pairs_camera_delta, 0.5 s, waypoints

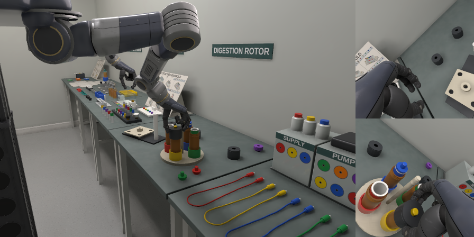R -9 41 975, 1 96 28, 91 -13 40, 50, tips 15 14 124, 24 79 125, 6 79 125, -10 40 65, -21 39 60. L -265 -173 1318, 1 96 29, -93 11 -34, 23, tips 15 -28 124, 24 -66 125, 6 -66 125, -10 -40 66, -22 -39 60. Base. Camera 1245, -1 -96 -29

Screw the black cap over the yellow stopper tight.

R: position x=+0 y=+7 z=+2 rotation rx=+0.2 ry=-4.0 rz=-1.1 grip=-20 thumb thumb_x=+3 thumb_y=+36 thumb_z=-10 index index_x=-1 index_y=-18 index_z=-3 middle middle_x=+0 middle_y=-17 middle_z=-4 ring ring_x=+0 ring_y=+0 ring_z=-2 little little_x=+1 little_y=+0 little_z=-3 | L: position x=+0 y=+1 z=+0 grip=-1 thumb thumb_x=+0 thumb_y=+0 thumb_z=+0 index index_x=+0 index_y=+1 index_z=+0 middle middle_x=+0 middle_y=+0 middle_z=+0 ring ring_x=+0 ring_y=+0 ring_z=+0 little little_x=+0 little_y=+0 little_z=+0 | base forward=+0 left=+0 turn_left=+0.0
